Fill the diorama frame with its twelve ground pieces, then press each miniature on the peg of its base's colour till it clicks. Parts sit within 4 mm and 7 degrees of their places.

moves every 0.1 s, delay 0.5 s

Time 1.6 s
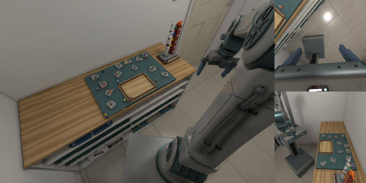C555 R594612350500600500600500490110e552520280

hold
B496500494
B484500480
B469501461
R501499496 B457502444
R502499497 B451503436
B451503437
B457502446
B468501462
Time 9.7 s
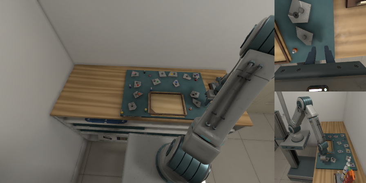C555 R616672341500600500600500490024e579540309

hold
hold
hold
R500509500
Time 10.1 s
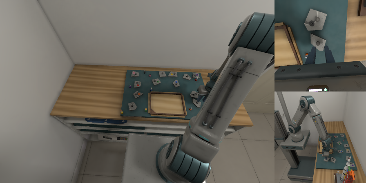C555 R606671349500600500600500490024e573540313

R499518501
R499522501
R499520501
R500512500
hold
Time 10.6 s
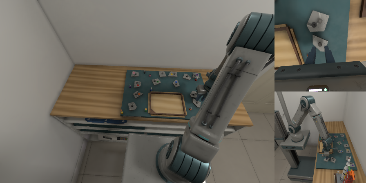C555 R605671350500600500600500490024e572540313

hold
hold
R500500500500500500476
hold
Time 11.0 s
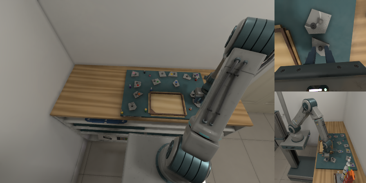C555 R605679350500600500600500490024e575545318

hold
hold
R500499500
R500493500
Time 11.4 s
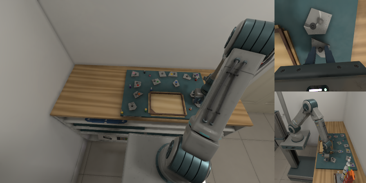C555 R605681350500600500600500490024e575546318

R497484500
R487473498500499500500
R473466496500498500500
R457474494500497500500
R445487491499496500500
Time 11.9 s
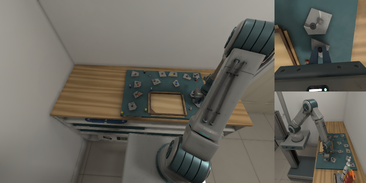C555 R605680350500600500600500490011e575546318

R440497491499496500500
R439499491500496500500
R439500490500496500500
R439500490500495500500
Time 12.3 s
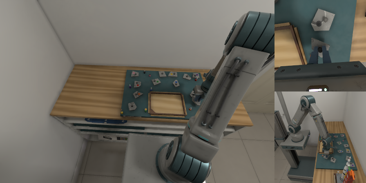C555 R599670349500600500600500492011e569538312

R439500491500495501500
R440501491500496501500
R442506491500496500500
R446512491500496500500
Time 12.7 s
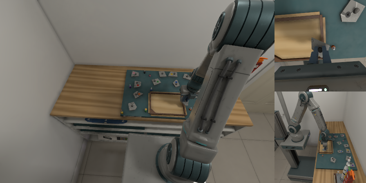C555 R575667346500600500600500497011e555532308

R460517494
R477517496500499501500
R491511499
hold
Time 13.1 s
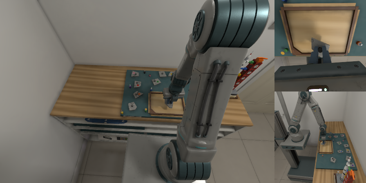C555 R550667342500600500600500504011e542529305

R500500500
hold
R500500500
R500502501500499500500
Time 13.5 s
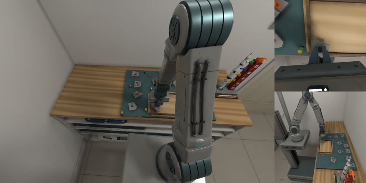C555 R533674339500600500600500507011e532532309

R501505501
R501508501
R500509500
R499509499
R499507499
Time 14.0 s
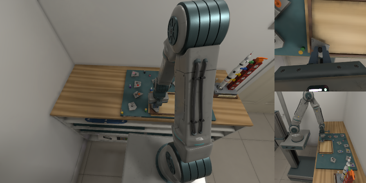C555 R532675339500600500600500508011e532533310

R500504499
hold
hold
R500501499500500500513
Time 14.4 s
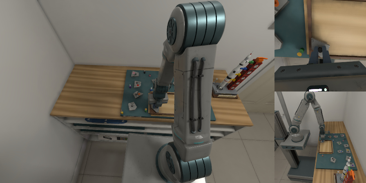C555 R532678339500600500600500509011e532535313

hold
hold
hold
R500495500
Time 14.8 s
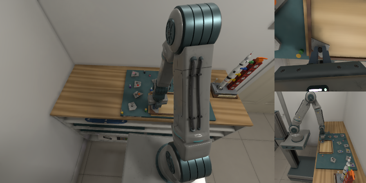C555 R532679339500600500600500508011e532536315

R500488500
R498482502500501500500
R494481505500504500500
R484485515500511500500
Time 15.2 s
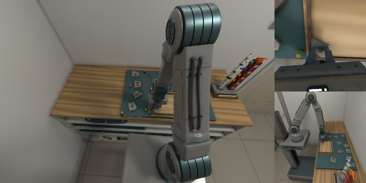C555 R532680339500600500600500508024e532536315

R471493526499520500500
R461499536499528500500
R456501540500532499500e455518507
R455500541500532499500e455520506
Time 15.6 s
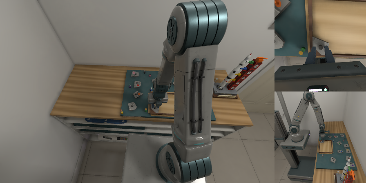C555 R531674340500600500600500507024e532534311

R455500539500531500500e459521506
R464501533500526501500
R476500521501517500500
R488500510501509500500
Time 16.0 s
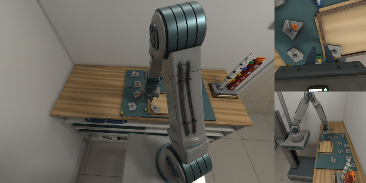C555 R518672351500600500597500475024e522535310

R496500504
hold
hold
hold
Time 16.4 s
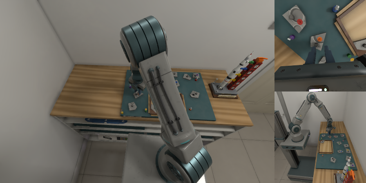C555 R502672366500600499579500439024e505543312

R502508499
R502517499
R502522500
R501520500
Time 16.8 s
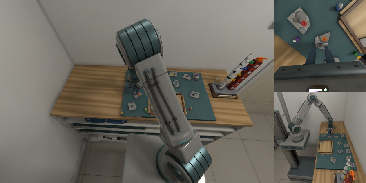C555 R499672368500600500576500435024e502545312

R500512500
hold
R500500500
hold
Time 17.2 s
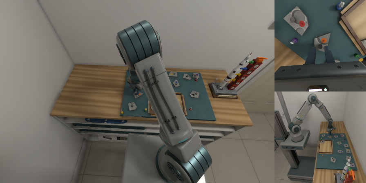C555 R500676368500600500576500435024e502547314

R500500500500501500476
hold
R500500499500500500500
hold
R500498500
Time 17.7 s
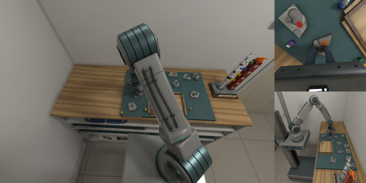C555 R500680368500600500576500435024e501550318

R500492500
R501485500
R507478495500503500500
R516475489500507500500
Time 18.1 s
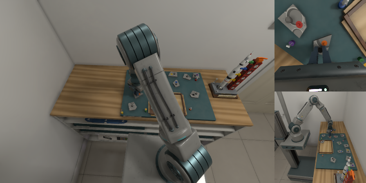C555 R500681368500600500576500435011e501550317

R530482479500513500500
R542493470500519500500
R548499465499522500500
R550500464499523500500
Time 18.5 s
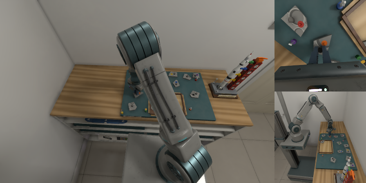C555 R500676368500600500576500435011e502548316

R550500464500523499500
R549500465500522499500
R544502468500519500500
R536505474499516500500
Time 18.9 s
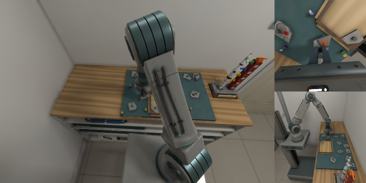C555 R514671358500600501560501420011e508539309

R522510485499510500500
R508514494500504499500
R502510498
R500503499500500500500
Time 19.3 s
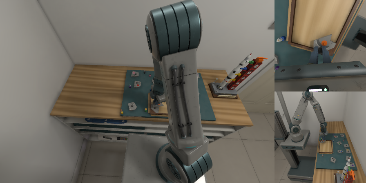C555 R535671343500600500531500405011e519533307

hold
hold
hold
hold
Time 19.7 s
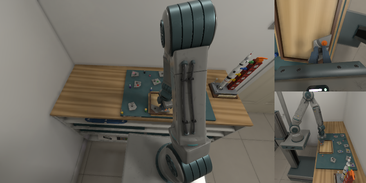C555 R542675337500600500519500402011e527534310

R501502500
R501504500
R501507500
R501509500
R500508499
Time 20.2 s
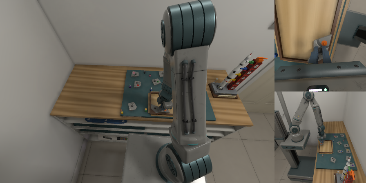C555 R542675337500600500519500402011e528534311

R499506499
hold
hold
R500501500
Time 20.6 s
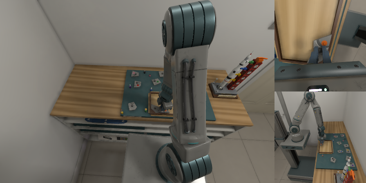C555 R543677337500600500519500402011e529535313

hold
R500501500500500500513
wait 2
R500500500
R500498500
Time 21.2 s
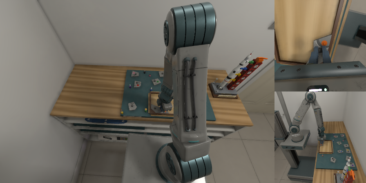C555 R542680337500600500519500402011e530537315

R500491500
R501483501
R508480509
R517482521
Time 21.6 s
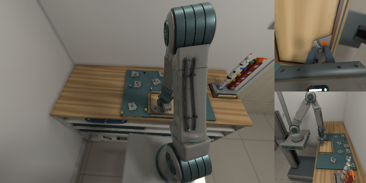C555 R542680336500600500519500402024e530537315

R529490536
R537497547e506515523
R542501552e510521530
R542501553e513523531
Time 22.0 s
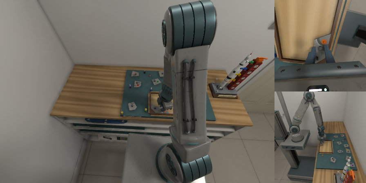C555 R543675337500600500519500402024e528535312

R543500552501499500500e516524530
R542500552
R542501553
R542501553
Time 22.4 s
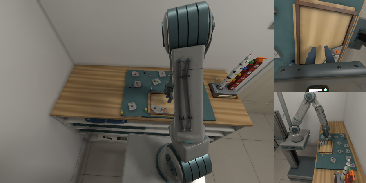C555 R556671353500600500519500402024e529536314

R543501553
R542500552
R542500552
R539500549501499500500
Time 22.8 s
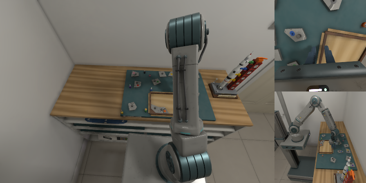C555 R573671375500600500520500402024e535547327

R529500536
R517500522
R507499510
hold
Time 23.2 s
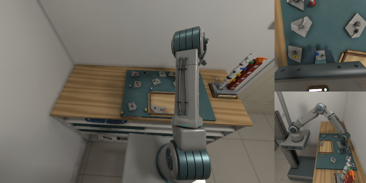C555 R591672397500600500520500402024e545561339

hold
R499500500500500500500
hold
R500500501
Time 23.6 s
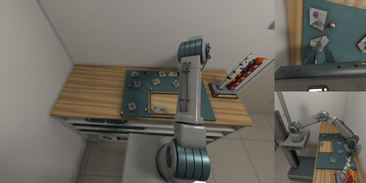C555 R602672410500600500521500402024e555575345

hold
hold
R501508499
R501517499
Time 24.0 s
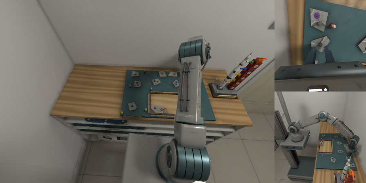C555 R602672411500600500521500402024e556576346

R501522499
R500520500
R500512500
hold
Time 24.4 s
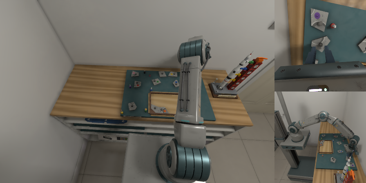C555 R602672411500600500521500402024e556576346

hold
hold
R500500500500500500476
hold
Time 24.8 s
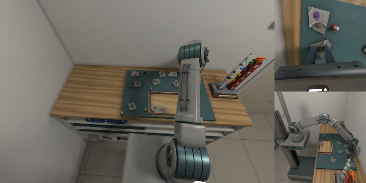C555 R603680411500600500521500402024e557580347

hold
hold
R500495500
R500488500
R498481496500496500500
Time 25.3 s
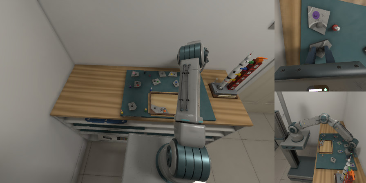C555 R603680411500600500521500402014e557581347

R494479490500488500500
R487482480500475500500
R480491469500461500500
R474497461500451500500e492461479
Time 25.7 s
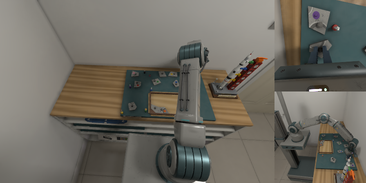C555 R603679411500600500521500402013e557581347

R473499458500448500500e495462477
R473499458500447500500e499465476
R474499458499447500500
R473500457499447500500
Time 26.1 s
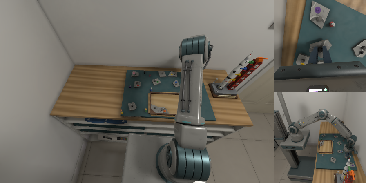C555 R599672404500600500545500411013e555571343

R473500458500447500500
R473499458500447501500
R473499458499447500500
R473499458500447500500
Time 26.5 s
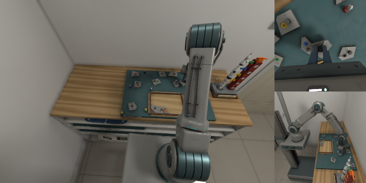C555 R588672387500600501594500466013e553555334

R473499458500447500500
R474499457500447500500
R474500458499447500500
R475501460499450501500
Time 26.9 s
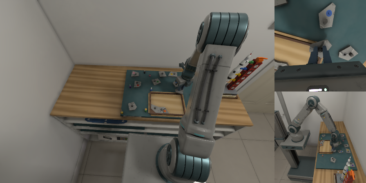C555 R576672369500600500591500542013e556543323

R478501465500456501500
R484505474500468500500
R491511486500483500500
R497512496
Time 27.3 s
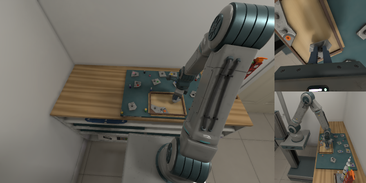C555 R565672351500600500535499594013e557536313

hold
R500501500500500500500
R500499500
hold
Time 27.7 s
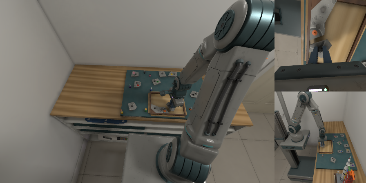C555 R557673339500600500480500598013e558532308

R501501500
R501502500
R500505500
R500508499
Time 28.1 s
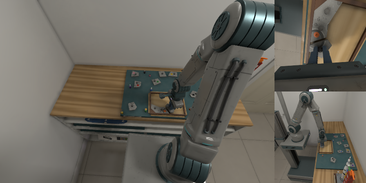C555 R556676338500600500478500597013e558534310

R500509499
R500507499
R499505499
hold
hold
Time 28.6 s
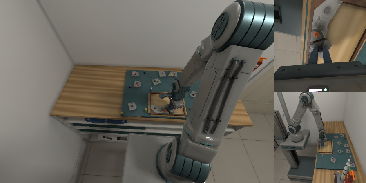C555 R557676338500600500478500597013e558534311

hold
R500501499500500500511
hold
hold
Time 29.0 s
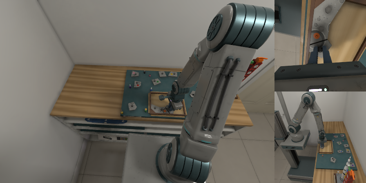C555 R556680338500600500478500597013e557536314

hold
R500495501
R500488501
R501482503500501500500
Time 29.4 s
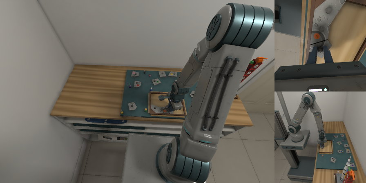C555 R556680337500600500478500597024e557536314

R502479507
R506483521500503500500
R511492538500506500500
R515499552500508500500e507514519
R516501559500508500500e507519525
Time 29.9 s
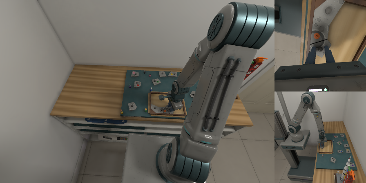C555 R556678337500600500478500597024e557535312

R516500560500508500500e508521526
R517500560500509500500e508523526
R517500560500509500500e507526526
R516500561501509500500e506528527
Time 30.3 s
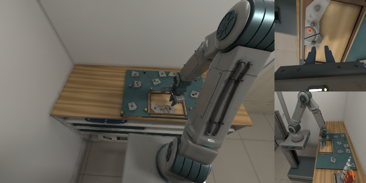C555 R559671346500600500482500598024e559533309

R517500561501509500500e505531528
R518501561501509500500
R517501559501508500500
R516500558501508500500
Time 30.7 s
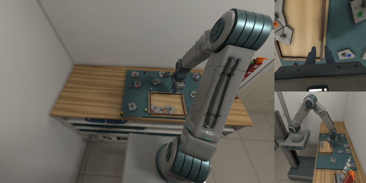C555 R566671371500600499495501600024e563542319

R513499548501507500500
R509500532500505500500
R505499516
R502499506501501499500
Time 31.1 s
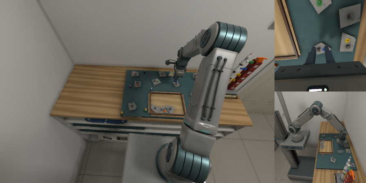C555 R573671397500600499508501600024e565555331

hold
hold
hold
R499509500
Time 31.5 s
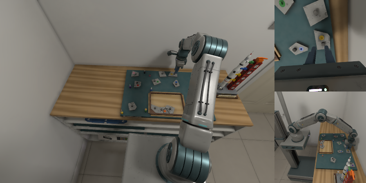C555 R578671416499600499518501598024e566570340

R498518500
R498523500
R500520500
R500513500
